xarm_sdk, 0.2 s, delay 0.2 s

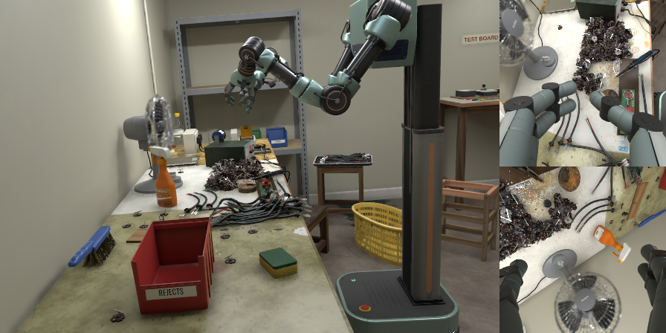R 578 -116 337, 44 46 -77, 5 84 54, 126, tips 0 -73 146, 12 72 146, -12 72 146. L 602 117 363, 32 -59 -74, -95 -17 -27, 14, tips 0 16 146, 12 -15 146, -12 -15 147. Base. Camera 486 1736 502, 5 -97 -23, -100 -3 -7
right.set_servo_cartesian([577.7, -116.5, 336.7, 144.9, 20.6, 162.9])
right.set_gripper_position(850)
right.move_thumb(0.0, -73.3, 145.7)
right.move_index(11.5, 72.3, 146.3)
right.move_middle(-11.5, 72.1, 146.5)
left.set_servo_cartesian([602.2, 116.6, 363.4, -159.9, -37.9, -92.8])
left.set_gripper_position(96)
left.move_thumb(0.0, 16.5, 145.6)
left.move_index(11.5, -14.8, 146.2)
left.move_middle(-11.5, -14.9, 146.5)
base.move(0.0, 0.0, 0.0)

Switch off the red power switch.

right.set_servo_cartesian([577.7, -116.0, 336.9, 144.9, 20.6, 162.9])
right.move_thumb(0.0, -72.9, 145.4)
right.move_index(11.5, 71.9, 146.2)
right.move_middle(-11.5, 72.2, 146.5)
left.set_servo_cartesian([602.1, 116.5, 363.4, -159.9, -37.9, -92.7])
left.set_gripper_position(99)
left.move_thumb(0.0, 16.7, 145.9)
left.move_index(11.5, -15.2, 146.3)
left.move_middle(-11.5, -15.3, 146.6)
base.move(4.5, 4.6, -2.0)
